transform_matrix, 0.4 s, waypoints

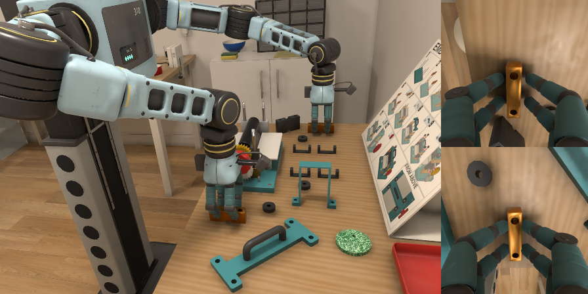R 383 -234 830, 0 0 -100, -1 -100 0, 13, tips 19 -14 130, 19 16 131, -19 16 131, -19 -14 131. L 573 195 822, 0 0 -100, 0 -100 0, 27, tips 18 22 131, 19 -21 131, -19 -22 131, -19 22 131. Base. Camera 546 -757 1257, -26 85 -46, 96 24 -10
right matrix: 1.000 -0.010 0.000 0.383 -0.010 -1.000 -0.002 -0.234 0.000 0.002 -1.000 0.830; gripper: 0.013; thumb: 0.019 -0.014 0.130; index: 0.019 0.016 0.131; middle: -0.019 0.016 0.131; ring: -0.019 -0.014 0.131
left matrix: 1.000 0.000 -0.003 0.573 0.000 -1.000 0.001 0.195 -0.003 -0.001 -1.000 0.822; gripper: 0.027; thumb: 0.018 0.022 0.131; index: 0.019 -0.021 0.131; middle: -0.019 -0.022 0.131; ring: -0.019 0.022 0.131
base: 0.000 0.000 0.000

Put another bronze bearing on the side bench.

right matrix: 1.000 -0.009 0.000 0.383 -0.009 -1.000 -0.001 -0.234 0.000 0.001 -1.000 0.829; gripper: 0.022; thumb: 0.019 -0.019 0.130; index: 0.019 0.021 0.131; middle: -0.019 0.020 0.131; ring: -0.019 -0.019 0.131
left matrix: 1.000 0.000 -0.004 0.574 0.000 -1.000 0.001 0.195 -0.004 -0.001 -1.000 0.821; index: 0.019 -0.022 0.131
